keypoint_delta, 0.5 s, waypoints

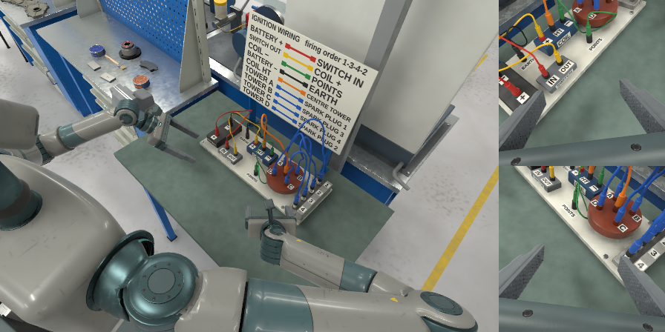R 65 861 477, -1 67 75, 100 0 1, 110. L -204 860 743, 74 67 0, 0 0 -100, 110. Base. Camera 1005, 0 80 61, 100 -1 0

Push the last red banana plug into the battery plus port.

R498500502 L499499501499501498501502498 B500499500
